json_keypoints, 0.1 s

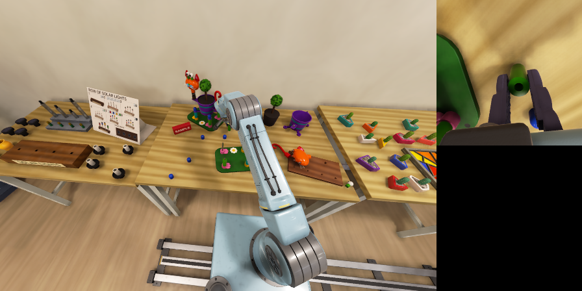R 719 194 42, 27 -16 -95, -50 -87 1, 20. Base. Camera 16 192 692, 63 6 -78, 10 -100 0
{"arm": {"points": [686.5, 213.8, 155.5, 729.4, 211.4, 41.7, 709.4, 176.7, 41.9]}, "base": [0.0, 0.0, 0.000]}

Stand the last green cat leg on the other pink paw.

{"arm": {"points": [683.4, 213.5, 178.5, 724.0, 206.9, 64.7, 708.8, 180.6, 64.9]}, "base": [0.0, -0.2, 0.000]}
